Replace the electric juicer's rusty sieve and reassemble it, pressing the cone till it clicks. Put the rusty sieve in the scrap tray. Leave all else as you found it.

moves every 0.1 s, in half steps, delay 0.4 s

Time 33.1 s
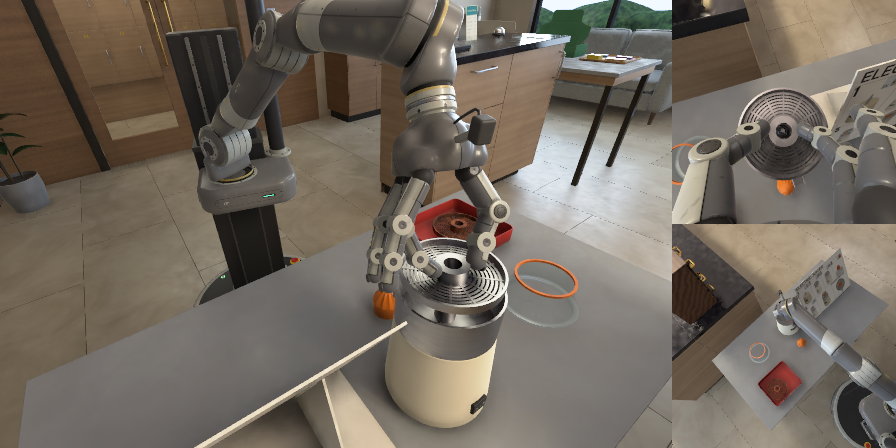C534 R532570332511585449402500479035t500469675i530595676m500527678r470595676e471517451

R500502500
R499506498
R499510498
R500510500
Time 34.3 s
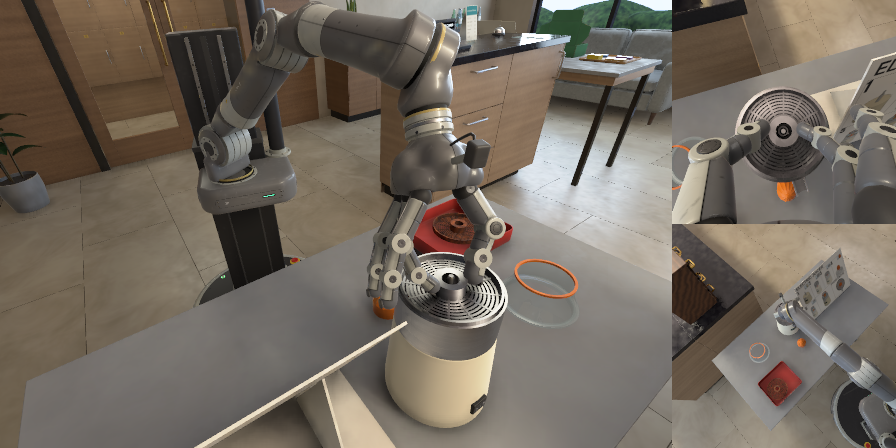C534 R533575332511585448402500479035t500469675i530595676m500527678r470595676e472517451

R500510500
R500510500
R500510500
R500510500
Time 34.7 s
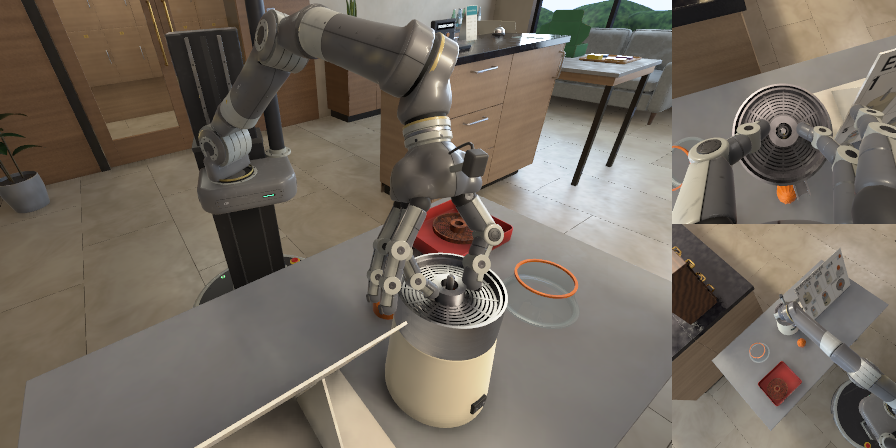C534 R532578332511585448402500479035t500469675i530595676m500527678r470595676e472517452

R500510500
R500510500
R499510502
R500500500
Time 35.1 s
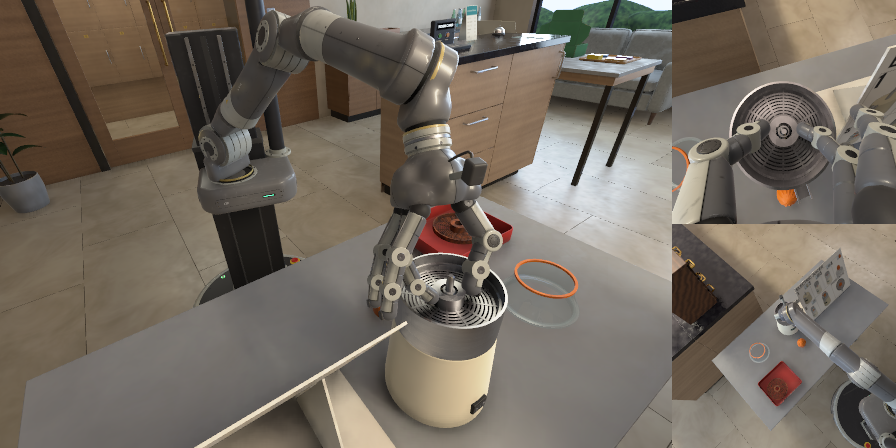C534 R533580332511585448402500479035t500469675i530595676m500527678r470595676e472518452

hold
R500500500
hold
hold
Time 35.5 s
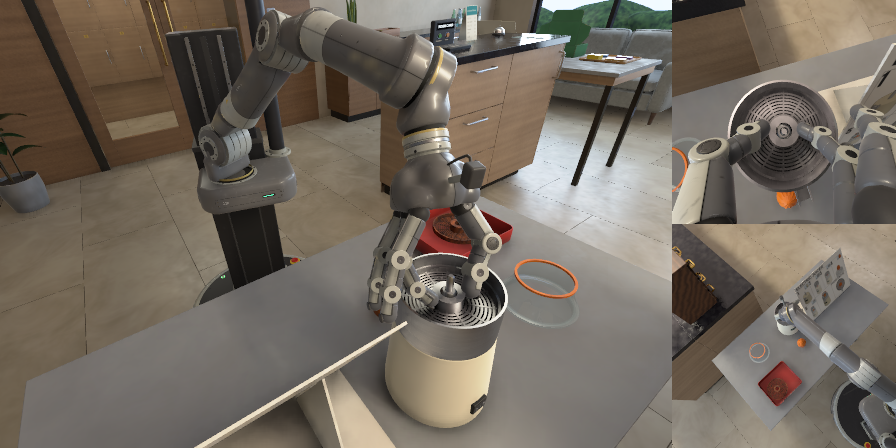C534 R532581332511585448402500479035t500469675i530595676m500527678r470595676e473518452

hold
Rt500510497m500484495
Rt500503499m500495499
Rt500499500m500501500
Rt500498500m500502500
Rt500497500m500503500
Rt500497500m500503500
hold
Ri500513493m500503500r500514493
R500496500t500496500i500517491m500506500r500517491
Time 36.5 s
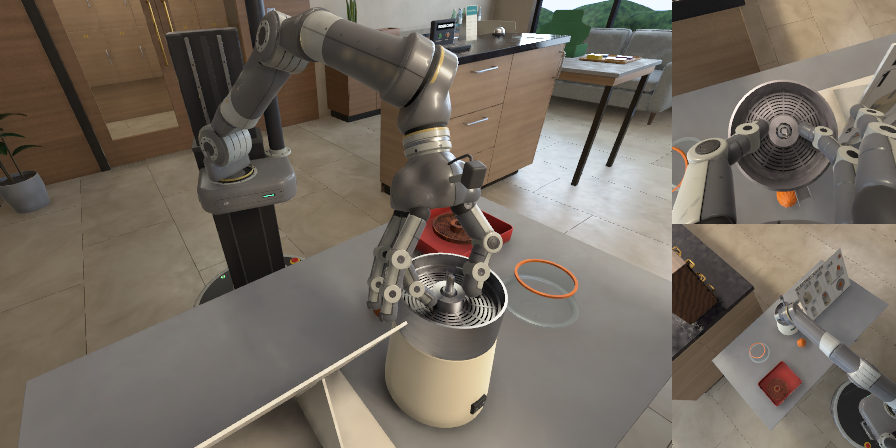C534 R533581332511585448402500479041t500466675i530595676m500530678r470595676e473518452

R500476500i500519488m500505500r500516490
R498460501t500496500i500516489r500514490
R495458505i500513490r500513490
R492466515498498501500t500494500m500505500r500510492
R481474538498494499500t500489500m500510500
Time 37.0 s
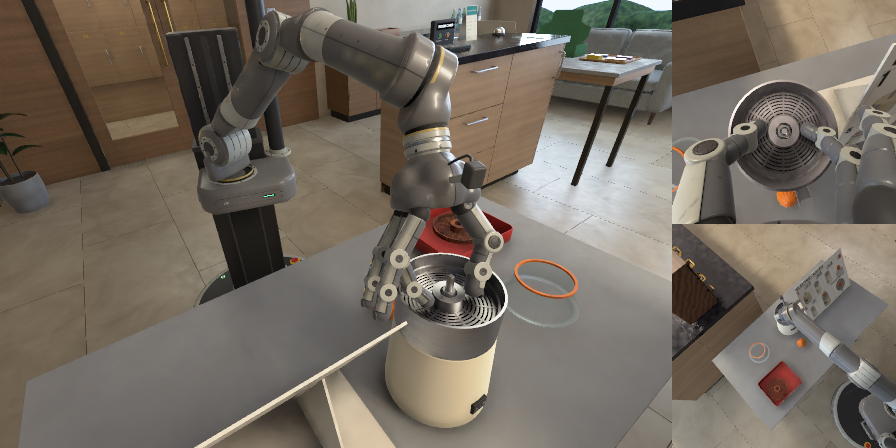C534 R533580332511585448402500479049t500463675i530608669m500535678r470608670e472517452

R471478560495492497500i500502498
R463486577493490498500m500506500r500502499
R461498585491486498500
R458510588489484499500
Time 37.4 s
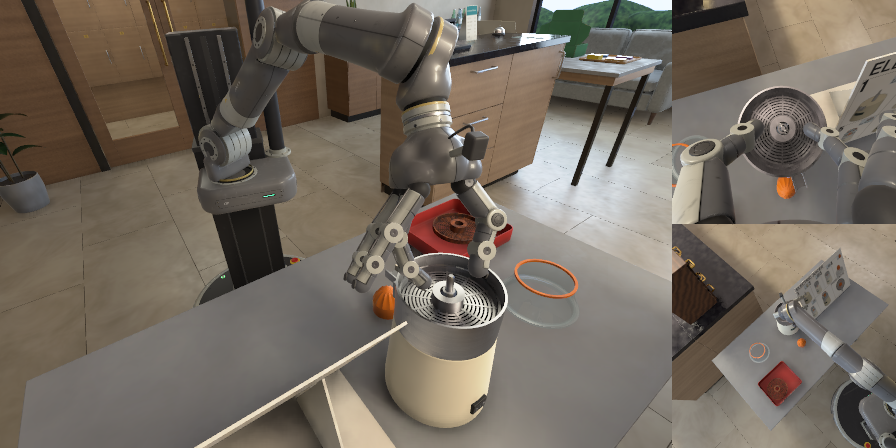C534 R531572335512584448402500478058t500458675i530623658m500540678r470622659e469512456

R455522587489482499500
R461538583489482497500
R463552577489482497500r500502498
R469566569489480497500
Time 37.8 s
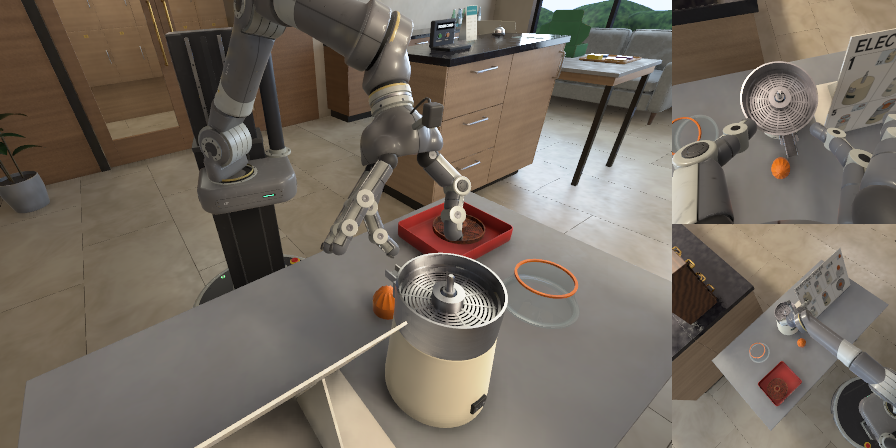C534 R523570352519580443405500468073t500451675i530624657m500547678r470624657e454496474

R474578557487478497500
R481588545489480497500
R489594536489482497500
R496592522491484496500
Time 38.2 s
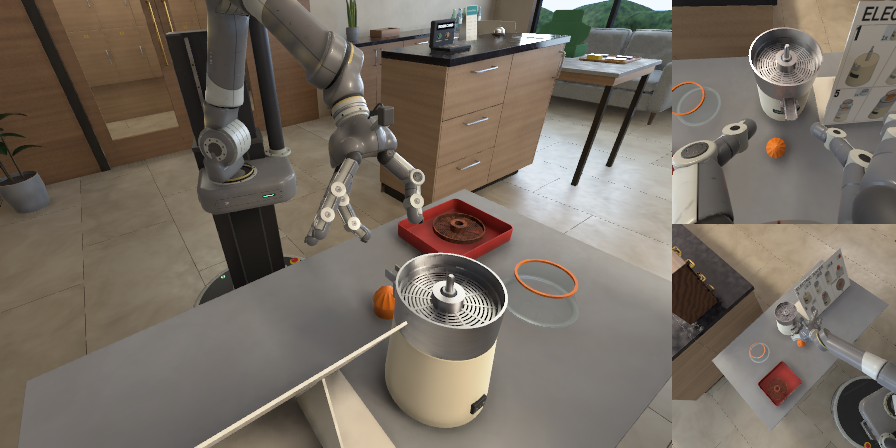C534 R515579370530574439411499455073t500450675i530624657m500547678r470623659e437489484

R501584512493486498500
R503566495495492497500
R508544490496496499500
R504522493498498501500
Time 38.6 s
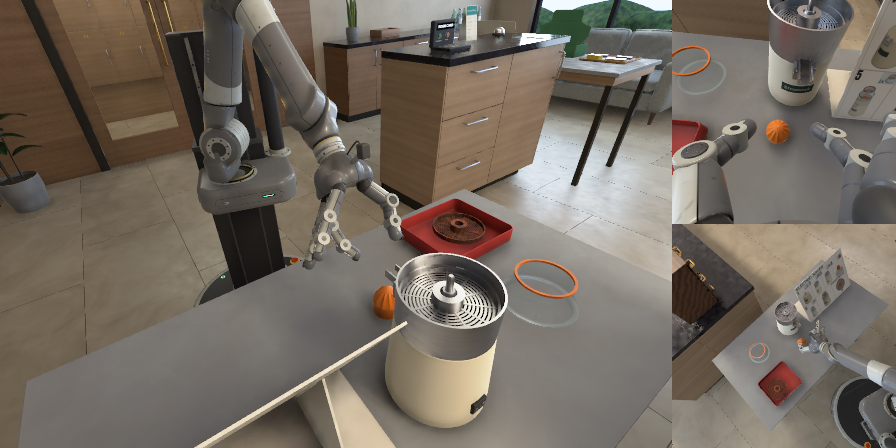C534 R512599379541567438419496442074t500450675i530624657m500547678r470623659e444491486

hold
hold
hold
R508518492e526514495
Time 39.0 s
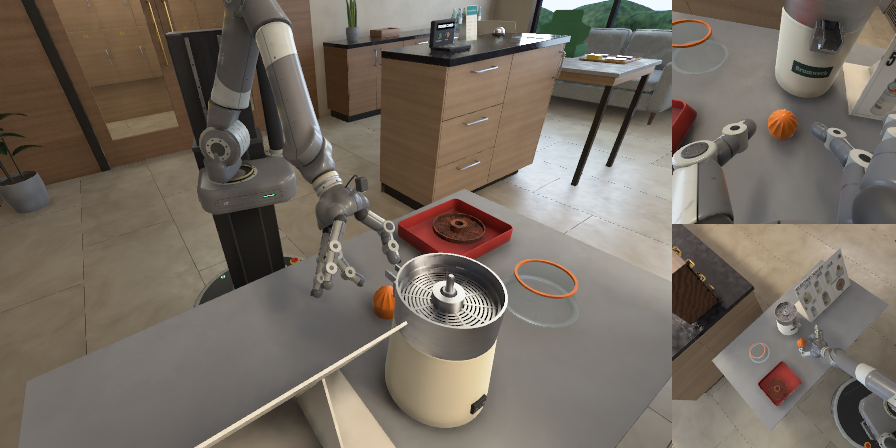C534 R513611379545564438422494437074t500450675i530624657m500547678r470623659e454495483

R514536484e548526487
R518544481e552530479
R515542479e550530478
R512538482e542530480
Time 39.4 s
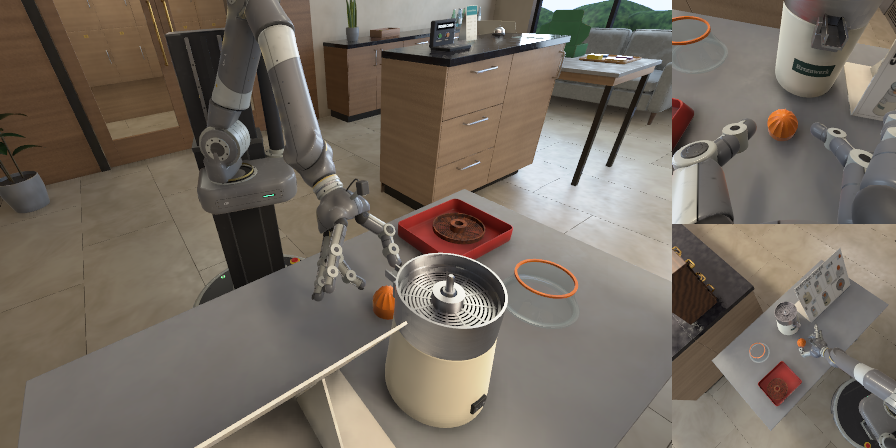C534 R513612378546564438422495437074t500450675i530624657m500547678r470623659e456496483

R511532487t500504501m500496500r500502498e531524485
R505518495t500512501m500488500e519514493
Rt500512500m500488500e508506498
R500500500t500512500m500488500
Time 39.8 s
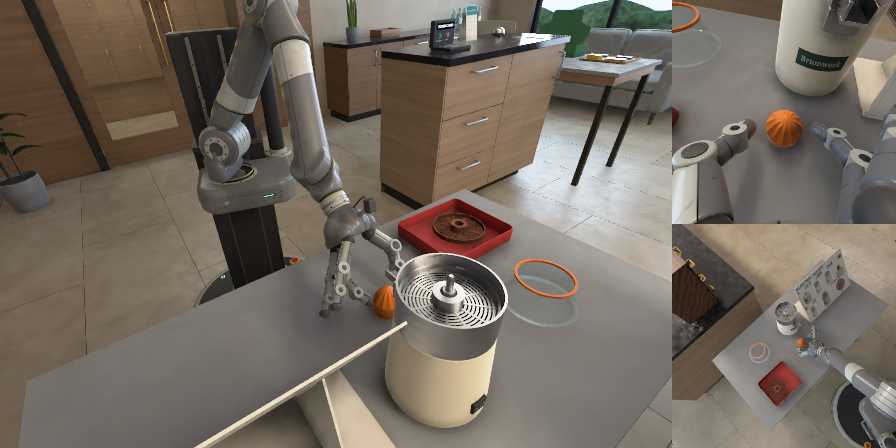C534 R517622374545564438422495437074t500450675i530624657m500547678r470623659e467503478

Rt500508500m500499500
Rt500510497i500497503m500483495r500501499
Rt500521493i500493506m500464487r500497502
Rt500529489i500493506m500451479r500494505
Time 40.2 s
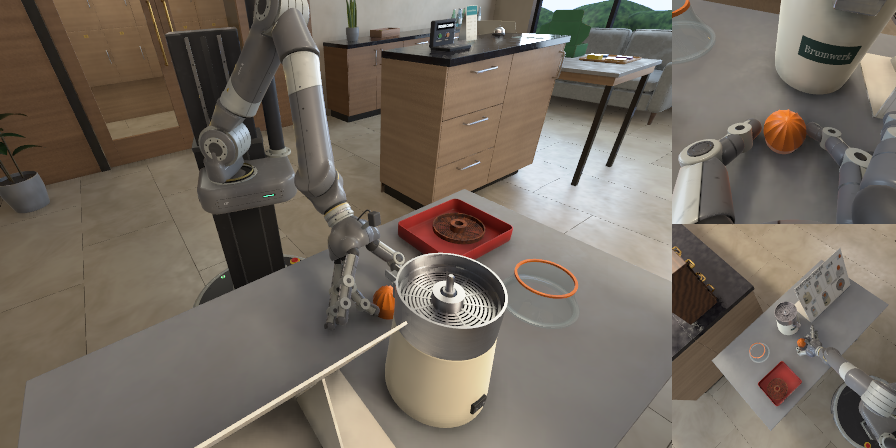C534 R518625373545564438422495437054t500460676i530624657m500537678r470622660e470505477

Ri500492506m500453480r500493505
R500488500t500531489i500492506m500452479r500495504
R500466500i500492506r500496503
R496440501t500530490i500492505r500499501
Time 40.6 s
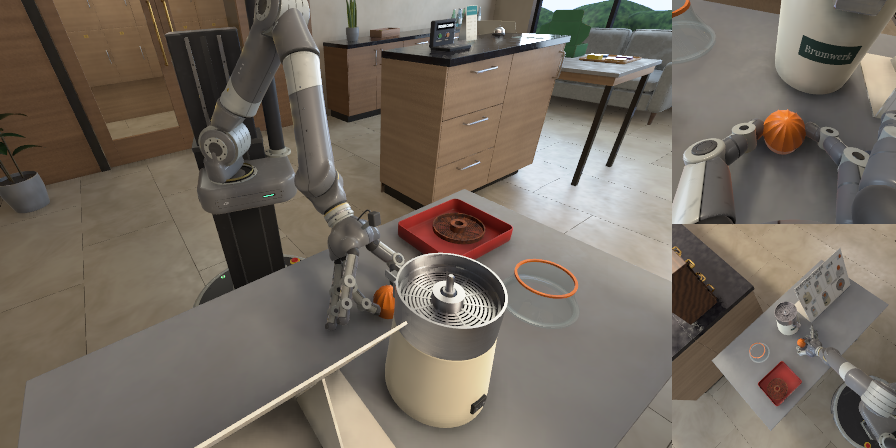C534 R518625373545564438422495437050t500463675i530620661m500536678r470618663e470505477

R495418504i500492505
R491406507500502500500i500492505r500499500
R490402509i500492504
R493406506r500498501
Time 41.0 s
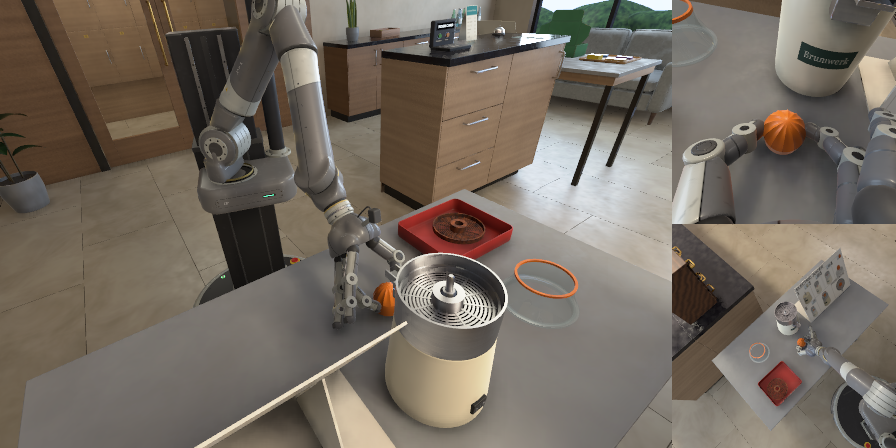C534 R518620373545564438422495437049t500463675i530611668m500536678r470609670e463500478

R498416499502502499500i500496502r500494503
R498426494i500495502
R501434487r500494503
R504444484r500494503
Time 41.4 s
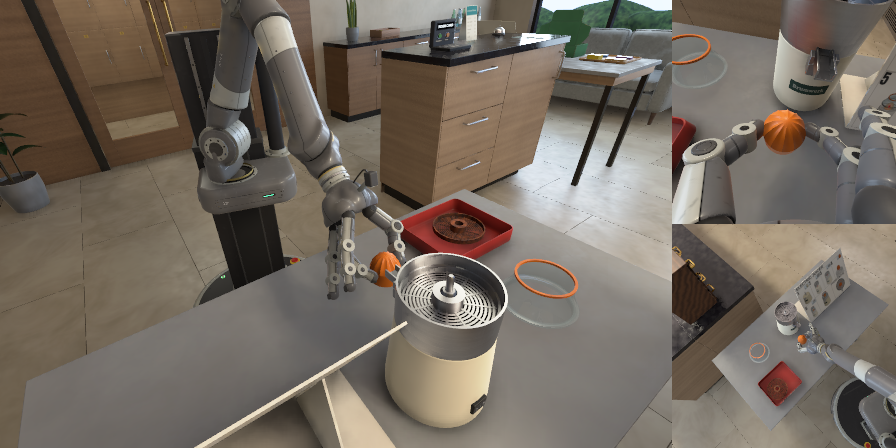C534 R516599374545564438422495438049t500463675i530600674m500536678r470607670e443491482

R505448482500502500500
R509446479
R516440460500502500500r500497501
R522436438
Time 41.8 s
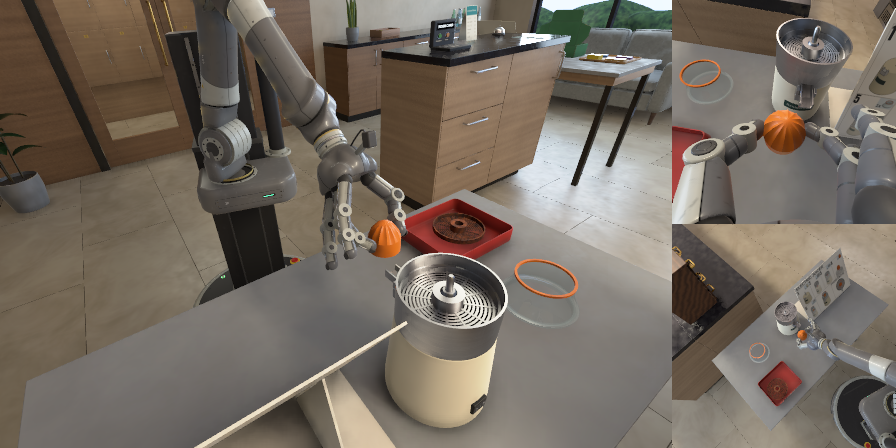C534 R516583372544564438421495439049t500463675i530595676m500536678r470601674e431488481

R529446426500502500500
R534458418500504500500
R538474413498504499500
R538488413498504499500
